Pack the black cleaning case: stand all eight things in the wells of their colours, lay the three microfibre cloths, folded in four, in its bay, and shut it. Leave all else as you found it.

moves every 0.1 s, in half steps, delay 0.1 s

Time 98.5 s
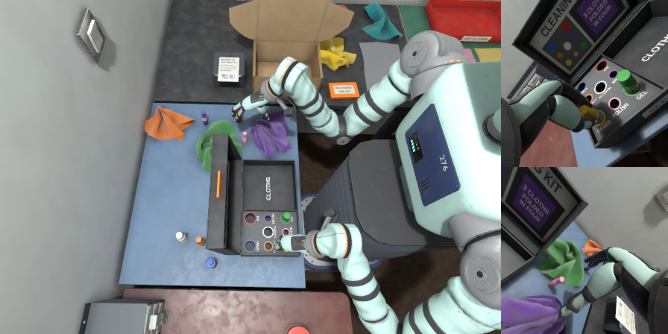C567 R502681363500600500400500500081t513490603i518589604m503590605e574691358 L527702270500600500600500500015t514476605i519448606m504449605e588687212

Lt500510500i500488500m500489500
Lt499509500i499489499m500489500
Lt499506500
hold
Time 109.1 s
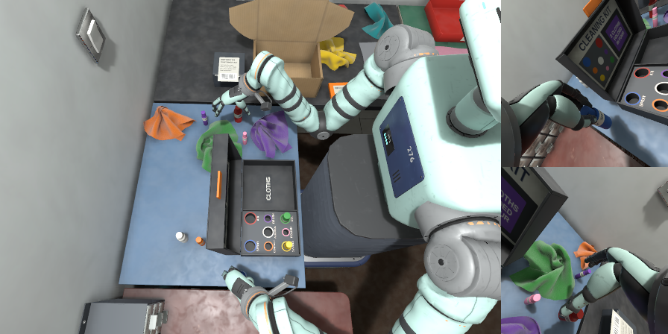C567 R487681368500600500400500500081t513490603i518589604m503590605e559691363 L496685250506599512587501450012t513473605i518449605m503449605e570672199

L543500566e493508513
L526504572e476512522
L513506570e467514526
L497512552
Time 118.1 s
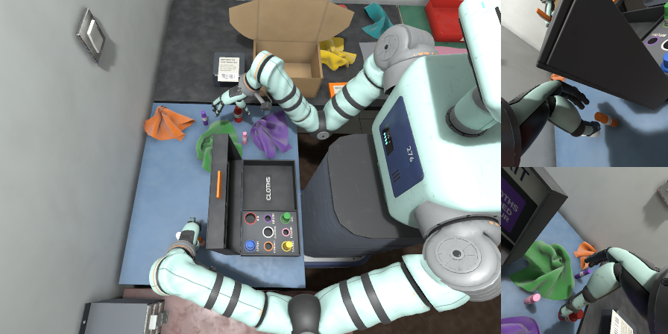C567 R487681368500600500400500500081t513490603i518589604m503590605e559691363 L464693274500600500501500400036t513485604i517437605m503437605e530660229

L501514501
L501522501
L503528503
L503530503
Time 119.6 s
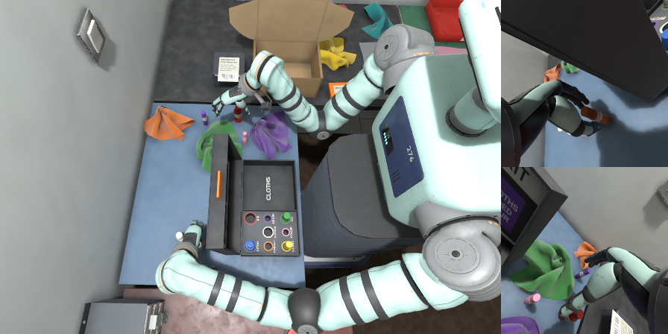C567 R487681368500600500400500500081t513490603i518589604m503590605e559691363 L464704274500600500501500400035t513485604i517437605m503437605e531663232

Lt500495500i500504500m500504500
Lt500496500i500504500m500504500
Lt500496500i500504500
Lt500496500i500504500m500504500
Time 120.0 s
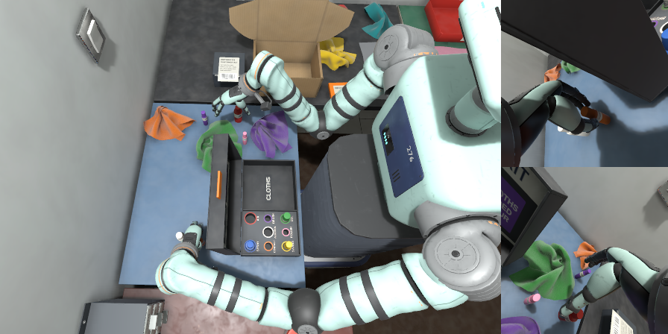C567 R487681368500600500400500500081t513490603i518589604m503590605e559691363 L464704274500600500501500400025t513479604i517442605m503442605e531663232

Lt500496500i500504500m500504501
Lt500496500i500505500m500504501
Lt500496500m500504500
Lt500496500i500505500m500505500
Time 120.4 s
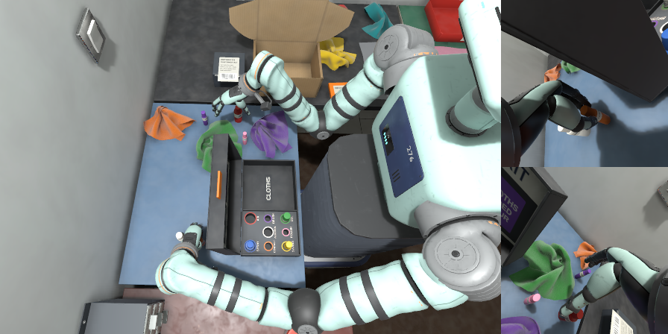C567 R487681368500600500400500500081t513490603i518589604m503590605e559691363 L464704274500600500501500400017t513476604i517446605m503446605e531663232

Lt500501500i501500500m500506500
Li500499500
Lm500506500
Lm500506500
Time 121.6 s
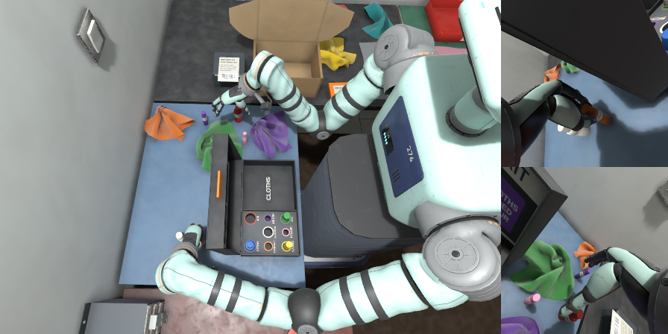C567 R487681368500600500400500500081t513490603i518589604m503590605e559691363 L464704274500600500501500400008t512473604i518449605m503456604e531663232

L503490497
L501480493
L503472486t501494498i500507498
L502470466t502492498i500508498
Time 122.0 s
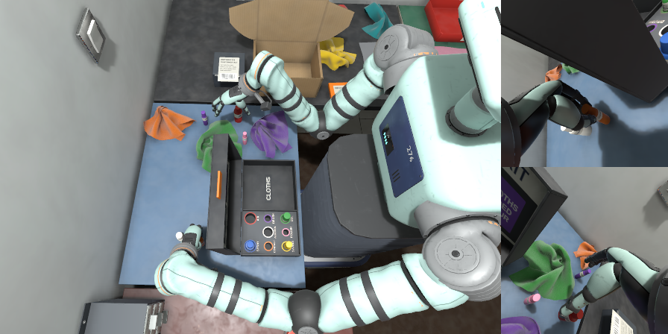C567 R487681368500600500400500500081t513490603i518589604m503590605e559691363 L464702274500600500500500400007t512473604i517449606m503457604e531663230

L502472446t502490497i500509497
L503476431t502492498i500508498
L504478424t502494498i500507498
L507480426500498500500
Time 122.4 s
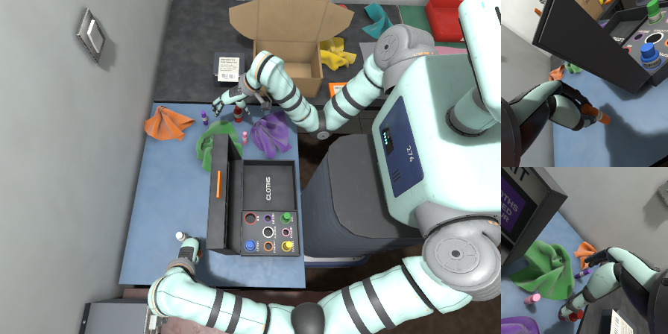C567 R487681368500600500400500500081t513490603i518589604m503590605e559691363 L464695262499600500501500400007t512472604i518449606m503457604e532659224

L515484435500492500500m500499500e519496466
L531488450500482500500e536512457
L546492466499474499500t502493498
L555492475499472499500t502491498i499508497m500501500
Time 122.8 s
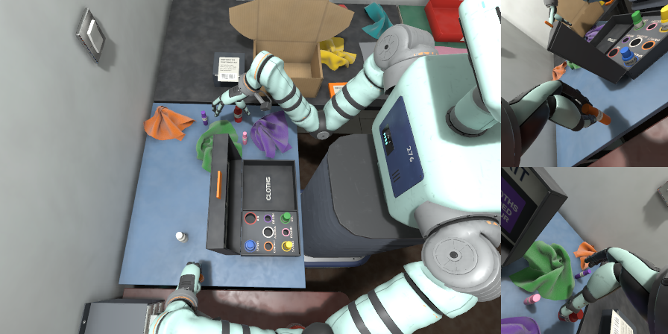C567 R487681368500600500400500500081t513490603i518589604m503590605e559691363 L466691249499600500506500400007t513473604i519449606m503457604e538659214

L556492479501470499500t502490497i499509496
L555496483501468499500t502488496i499510496m500502499
L554498490500468500500t503486496i499511496
L552498503500470500500t503485495i499512496m500502499
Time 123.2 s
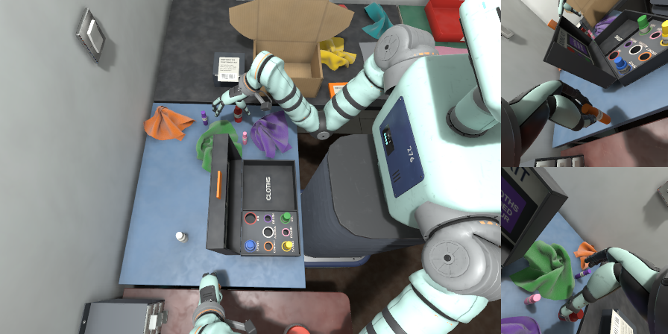C567 R487681368500600500400500500081t513490603i518589604m503590605e559691363 L479689243499600500531500405006t512472604i518449605m503457604e552663202

L551498513501470499500
L551498516501470499500i498514495e549514483
L551500516501470499500
L551500516501468499500
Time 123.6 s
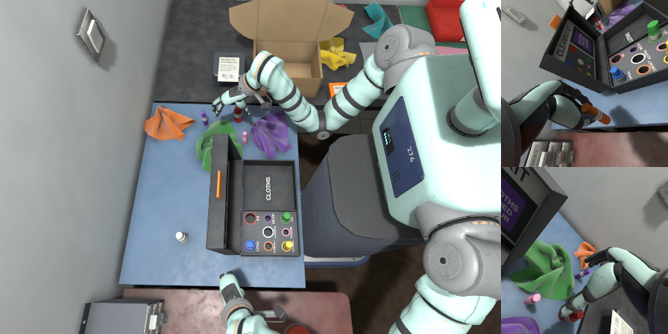C567 R487681368500600500400500500081t513490603i518589604m503590605e559691363 L489688244499600499551500414005t512471604i519448606m503459603e565666197

L551500516500470500500
L550500517500470500500
L549498524500470500500
L543498539500472500500e516514507
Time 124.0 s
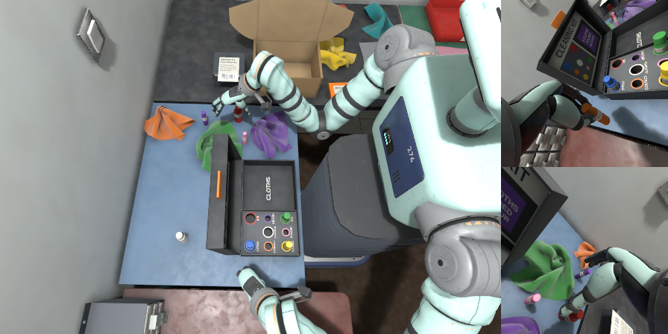C567 R487681368500600500400500500081t513490603i518589604m503590605e559691363 L502688248499600500572500431005t512471604i518448606m503459603e576668194

L538502556501472499500t505487496
L536504570501474499500
L531504574500476500500
L524508565500482500500
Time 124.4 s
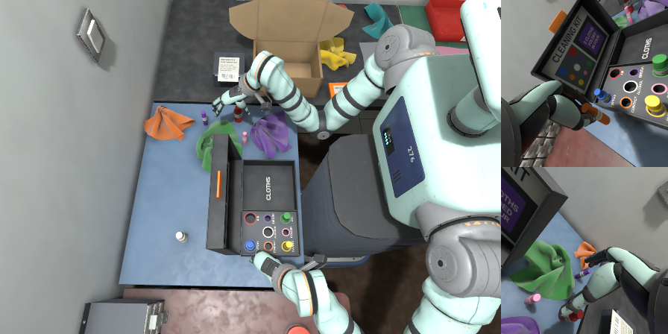C567 R487681368500600500400500500081t513490603i518589604m503590605e559691363 L510688259499600500585500448005t513471604i517448606m503459603e577672197

L518514551501488499500
L512520531501492499500
L507524513e510520518
L503520503t503489496i500513495
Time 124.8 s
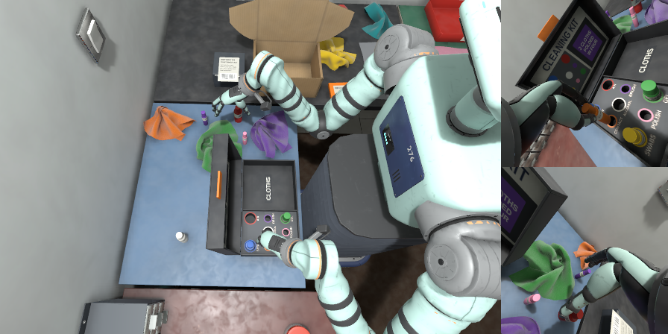C567 R487681368500600500400500500081t513490603i518589604m503590605e559691363 L514690270500600500590500457005t513471604i517448606m503459603e572677204

L501512501t502494498i500509497m500498501
Lt502495498
hold
Li499508498
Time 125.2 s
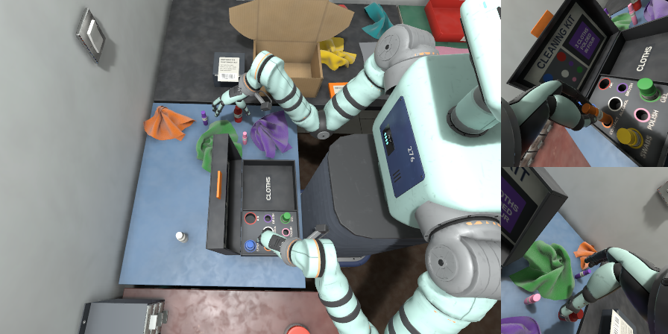C567 R487681368500600500400500500081t513490603i518589604m503590605e559691363 L514693271500600500591500458006t513472604i518449606m503459603e575679205

Li499507498
hold
hold
L500502497501500501500
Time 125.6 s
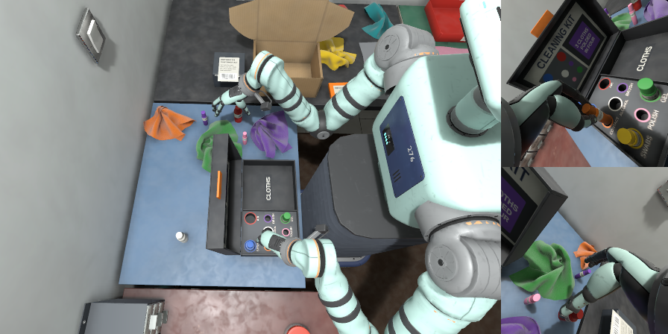C567 R487681368500600500400500500081t513490603i518589604m503590605e559691363 L514693271500600500591500458007t514473604i518449606m503457604e575679205

L498504493504500501500
L500506494506500500500
L500504494506500500500
hold
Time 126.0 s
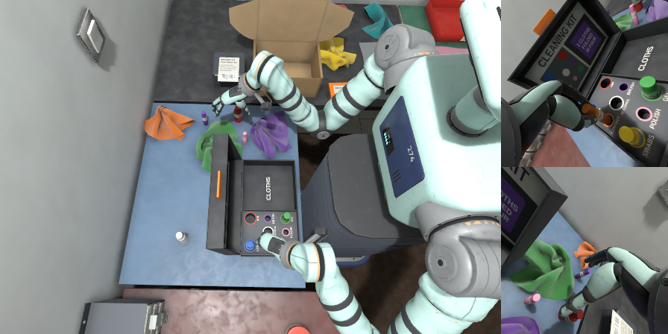C567 R487681368500600500400500500081t513490603i518589604m503590605e559691363 L514694270500600503591501458007t514473604i518449606m503457604e577679204

hold
hold
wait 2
L503502503
L503504503
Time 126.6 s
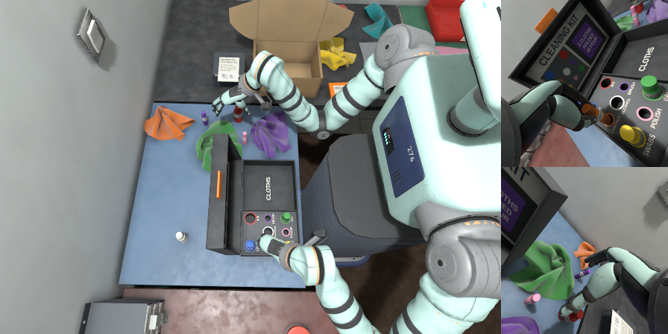C567 R487681368500600500400500500081t513490603i518589604m503590605e559691363 L513694269500600504591502458007t514473604i518449606m503457604e578679204

L503504503
L503508503
L501512501
L501516501
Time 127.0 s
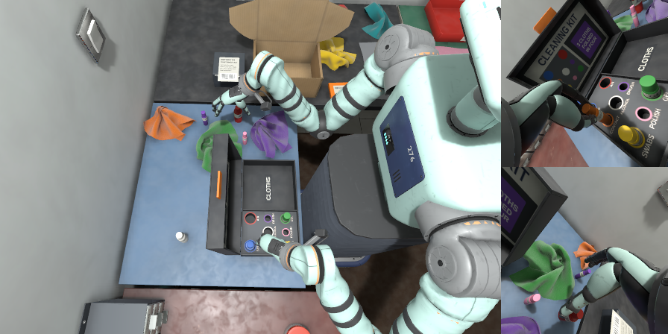C567 R487681368500600500400500500081t513490603i518589604m503590605e559691363 L514695269500600504591502458007t514473604i518449606m503457604e578679204

L503518500
L503518500
L501516501
L501516501
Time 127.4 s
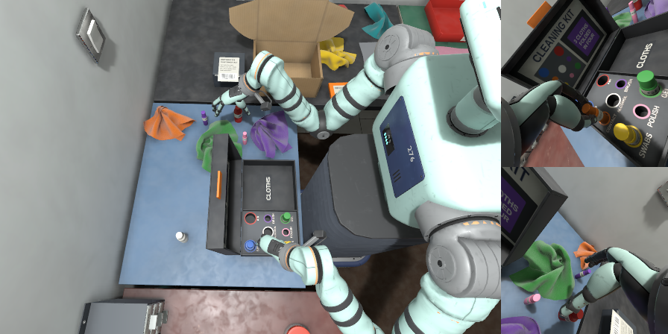C567 R487681368500600500400500500081t513490603i518589604m503590605e559691363 L514698269500600504591502458007t514473604i518449606m503457604e580680205

L501516501t501493499
L503516500
L503512500
L501508501
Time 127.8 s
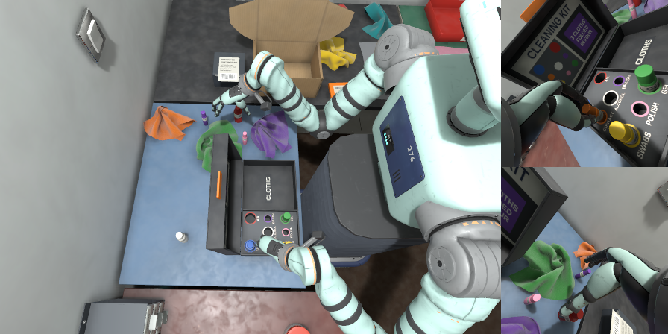C567 R487681368500600500400500500081t513490603i518589604m503590605e559691363 L514702269500600504591502458008t513473605i518449606m503457604e582681205

L501506501
hold
hold
Lt501495498i500505498
Lt500498499i500502499
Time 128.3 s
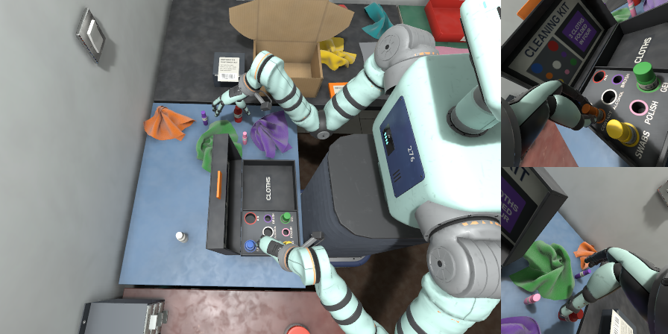C567 R487681368500600500400500500081t513490603i518589604m503590605e559691363 L514703269500600504591502458007t513473605i518449606m503457604e583681205

Lt500501500i500499500
Lt500501500i500499500m500498500
Lt500502500i500498500m500497500
Lt500503500i500498500m500496500
Lt500506500i500495500m500492501
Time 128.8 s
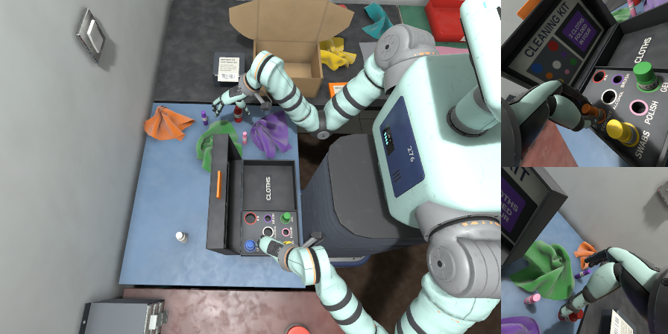C567 R487681368500600500400500500081t513490603i518589604m503590605e559691363 L514703269500600504591502458010t513475605i518447606m503457604e583681205

Lt500508500i500492500m500486501
Lt500505500m500487501
Li500496500
Lm500496501
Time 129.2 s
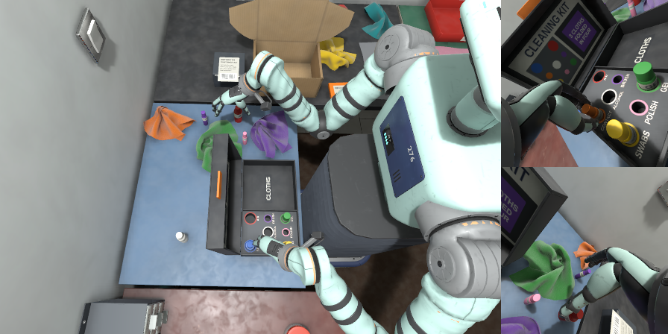C567 R487681368500600500400500500081t513490603i518589604m503590605e559691363 L514703269500600504591502458027t513482605i518440606m503444605e583681205

Lm500498501
hold
Lm500499500
hold
hold
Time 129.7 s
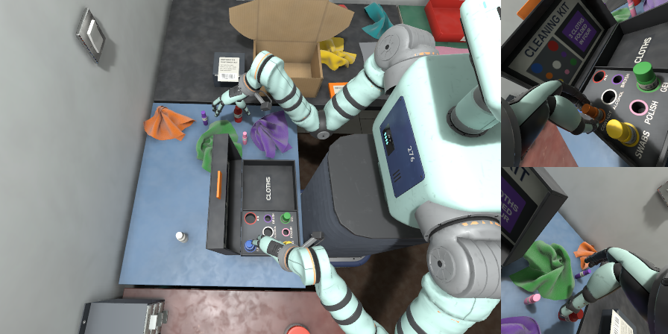C567 R487681368500600500400500500081t513490603i518589604m503590605e559691363 L514703269500600504591502458030t513482605i518439606m503440606e583681205

R503504500t500505501i500495501m500494500 L501496501t500505500i500496500m500495500
R507506498t500511501i500489501m500489500e503504511 L501488501i500495500m500493500
R514510494i500488501m500488500e510508515 L501476501m500495500
R518514490t500513500i500488500m500488500e517510514 L501466499m500498500
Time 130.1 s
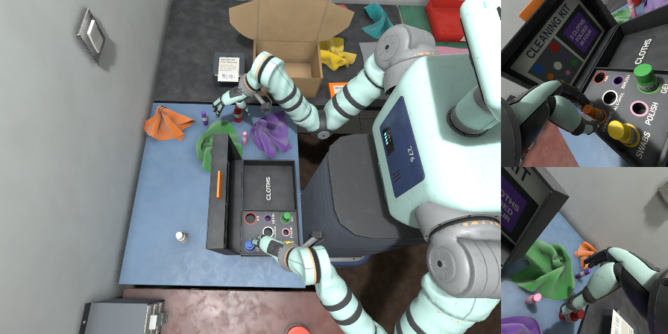C567 R487682367500600500400500500078t513494604i518584605m503585605e560691364 L514701269500600504591502458036t513485605i518436606m503436605e582681205

R522518485t500512500i500489500m500488500e525510521 L500462489500504500500
R528522482t500512500i500489500m500488500e529512528 L497460475497510500500
R529526481t500505500i500498500m500499500e532514533 L493464455494518500500
R528528482t501518498i500490499m500495499e530512535 L489472437494524500500
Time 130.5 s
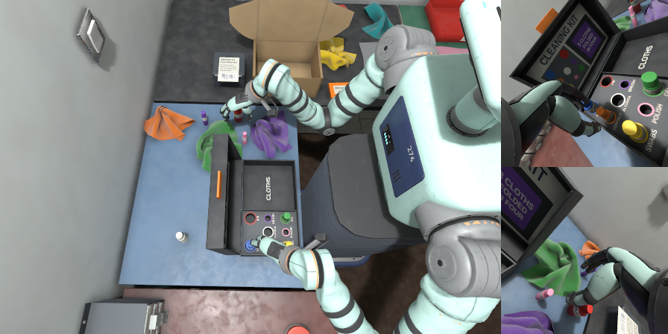C567 R492685364500600500400500500049t513509605i518569606m503570605e566694370 L513693266500600503589502455040t513487605i518434606m503434605e578676201

R521526487t500503500i500496500m500496500e525506532 L480480434496528502500
R514526491t500502500m500495500e519504529 L472488440497532500500e502462472
R508522497t500504500i500496500m500498500e512502528 L463492446497532500500e491472483
R503520503t500498500i500501500m500499500e506500528 L461494451500532500500
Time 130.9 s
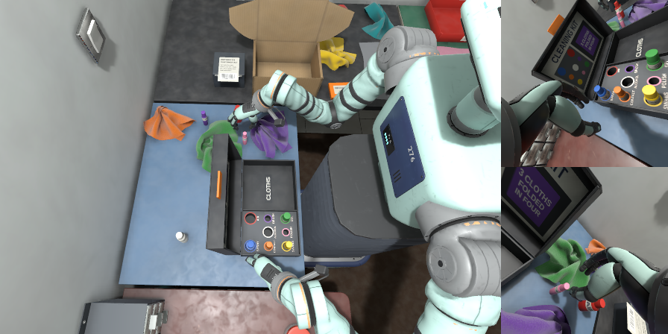C567 R496691361500600501400500500035t513517604i518563605m503565605e572696377 L509688252500600500577500436040t513487605i518434606m503434605e579666192

R500516503i500501500m500499500e501498525 L465498458500528500500
R501512501e501496523 L470498465499524501500
R501508501e498496520 L481498476499518501500
R503506503e496496518 L491500486499510501500
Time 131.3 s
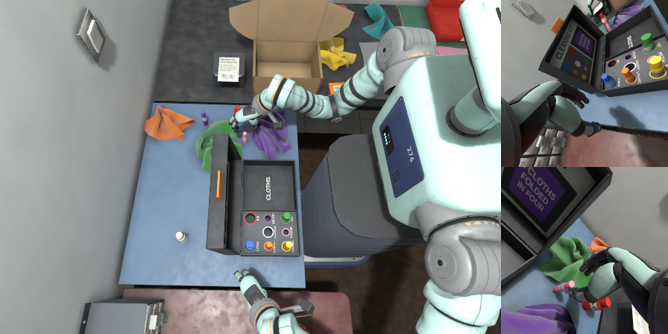C567 R496694361500600500400500500035t513516604i518563605m503564605e573696384 L501687243500600501563501422040t513487605i518434606m503434605e575662190

Re496498510 L497500494
L500500500
L501502501500500500500
hold
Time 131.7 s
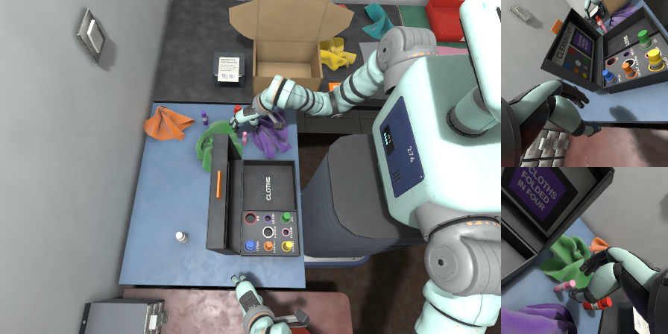C567 R497694361500600500400500500036t513515604i518564605m504564605e573695386 L499686240499600500558501418040t513487605i518434606m503434605e574661190

hold
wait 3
R503504503
hold
hold
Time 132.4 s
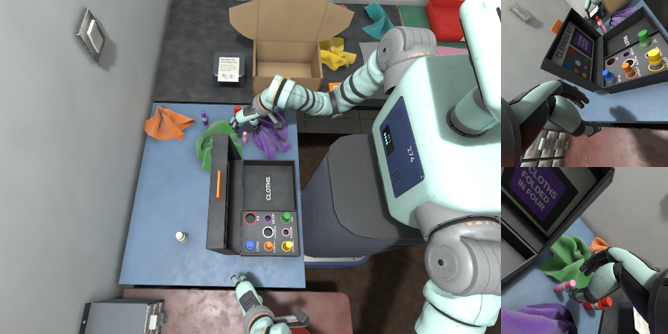C567 R497695361500600500400500500036t513515604i518564605m504564605e574695386 L499686240499600500558501418040t513487605i518434606m503434605e574661190

hold
R501504501
R501508501
R501514501
R501520501
R501526501
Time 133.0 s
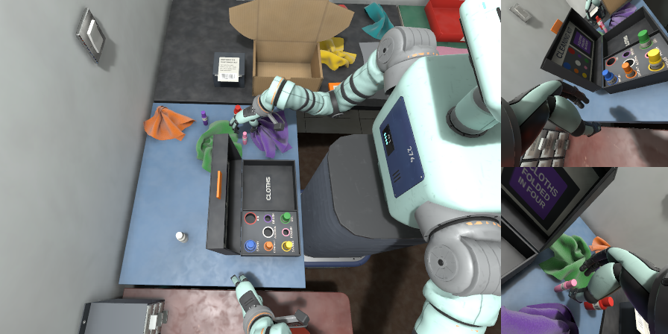C567 R497696361500600500400500500036t513515604i518564605m504564605e574695387 L499686240499600500558501418040t513487605i518434606m503434605e574661190

R501528501
R501526501
R501522501
R501516501
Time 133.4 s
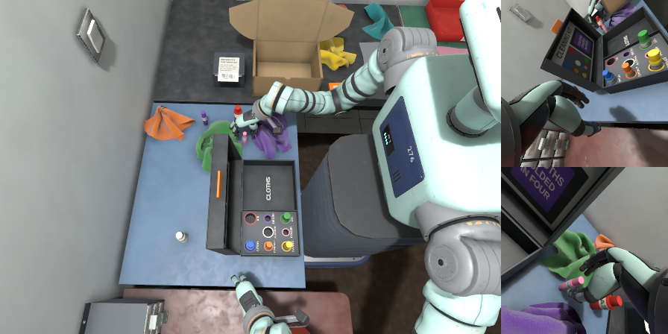C567 R497702361500600500400500500036t513515604i518564605m504564605e577695390 L499686240499600500558501418040t513487605i518434606m503434605e574661190

R501510501
hold
hold
R501502501
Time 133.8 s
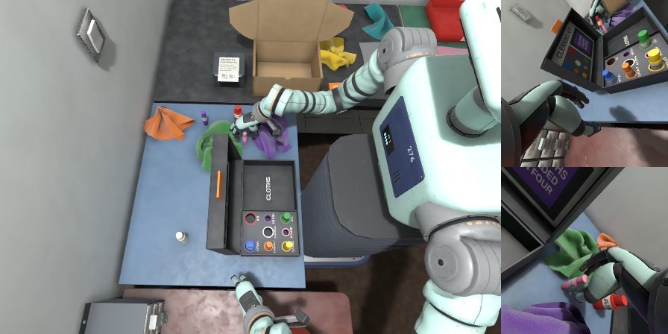C567 R496704361500600500400500500036t513515604i518564605m504564605e578695390 L499686240499600500558501418040t513487605i518434606m503434605e574661190

hold
Rt500502500i500497500m500497500
Rt500505500i500494500m500495500
hold
Rt500504500i500494500m500495500
Rt500504500i500494500m500495500
Ri500494500m500495500
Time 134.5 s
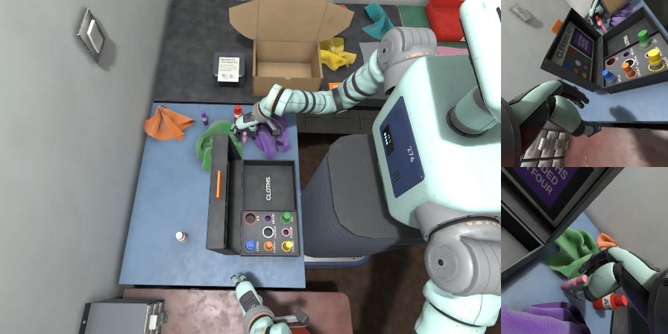C567 R496704361500600500400500500027t513519604i518558606m504559605e578695390 L499686240499600500558501418040t513487605i518434606m503434605e574661190

Rt500504500i500494500m500495500
Rt500504500i500494500m500495500
Rt500504500i500494500m500495500
Rt500504500i500494500m500495500
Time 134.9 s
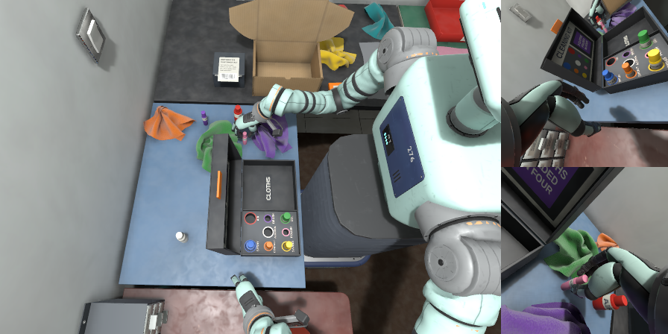C567 R496704361500600500400500500016t513523604i518551606m504553605e578695390 L499686240499600500558501418040t513487605i518434606m503434605e574661190

Rt500504500i500494500m500495500
Rt500504500i500494499m500495500
Rt500499500i500498499m500495500
Rt500502500i500496499m500499500
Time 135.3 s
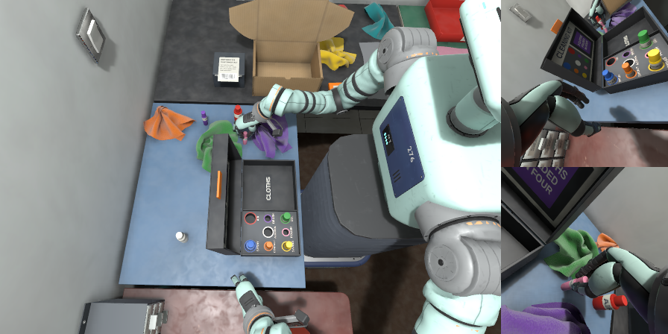C567 R496704361500600500400500500008t513526605i518545606m504547606e578695390 L499686240499600500558501418040t513487605i518434606m503434605e574661190

Rt500508498i499495499m500499499
Rt501513496i499493497m500499498
Rt501510497i499494498
Rt501510497i500493497m500496498
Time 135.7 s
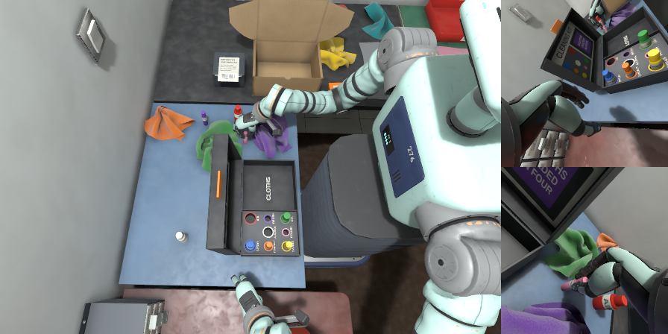C567 R496704361500600500400500500006t513527605i518543606m503547606e578695390 L499686240499600500558501418040t513487605i518434606m503434605e574661190

Rt500507498i500499500m500493497
Rt500506499i500497499m501494498
Rt500507498m501494498
Rt500505498i500498499m501496498
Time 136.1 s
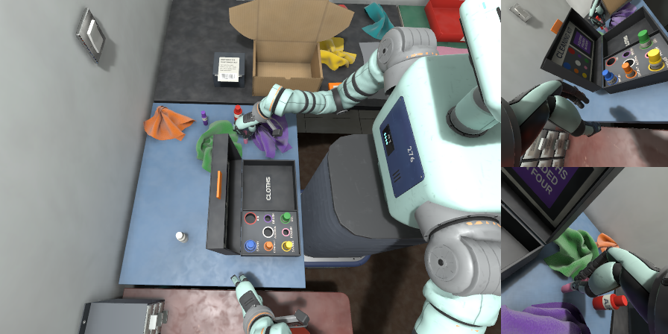C567 R496704361500600500400500500001t513529604i517538604m503547605e578695390 L499686240499600500558501418040t513487605i518434606m503434605e574661190

Rt500502499i500499500m500499499
Rt500499500i500501501m499500500
Ri500502501m499502500
Rt500498500i500503501m499502500
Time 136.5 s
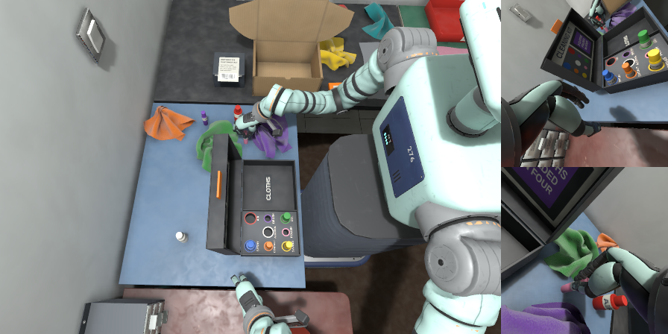C567 R496704361500600500400500500003t513528604i518538604m503548606e578695390 L499686240499600500558501418040t513487605i518434606m503434605e574661190

Rt500498500i500503501m500503500
Rt500494500i500508501m500505500
Rt500489500i500519501m500510499
Rt500492500i500519501m501509499
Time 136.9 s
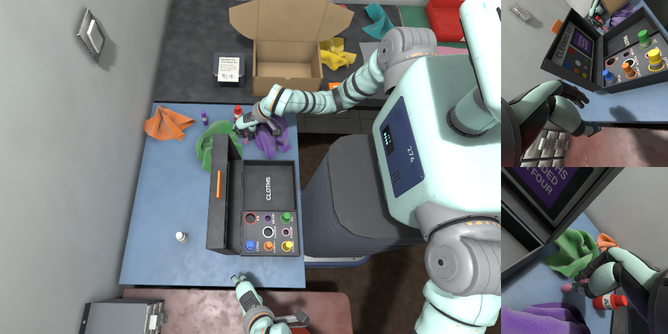C567 R496704361500600500400500500008t513525604i517540605m503551606e578695390 L499686240499600500558501418040t513487605i518434606m503434605e574661190

Rt500496500i500515500m501506500
Rt499500500i500508499
Rt500501500
hold
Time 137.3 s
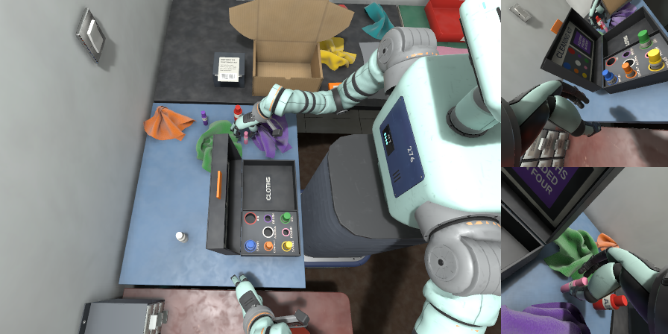C567 R496704361500600500400500500028t513518604i517558606m503560605e578695390 L499686240499600500558501418040t513487605i518434606m503434605e574661190

hold
hold
hold
hold
R506502506
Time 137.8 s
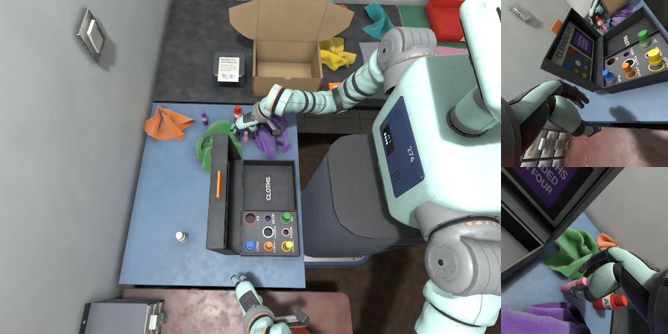C567 R496704361500600500400500500028t513519604i517559605m504560605e578695390 L499686240499600500558501418040t513487605i518434606m503434605e574661190

R506502508
R504502507
hold
hold
